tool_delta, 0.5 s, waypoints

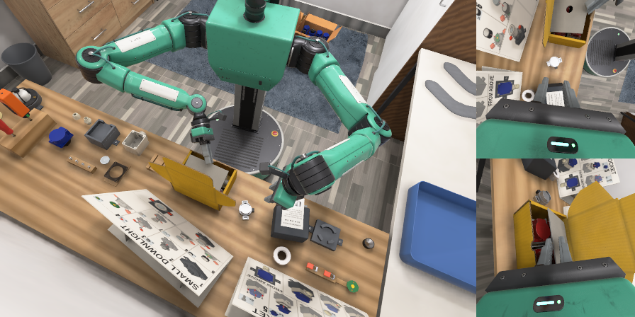R -69 848 442, 24 47 -85, -23 -82 -52, 14. L 129 709 265, -29 95 13, 41 1 91, 30. Base. Camera 964, 4 88 47, 100 -5 0

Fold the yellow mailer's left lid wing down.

R504486461509500506500 L576452540500500501497 B500500500
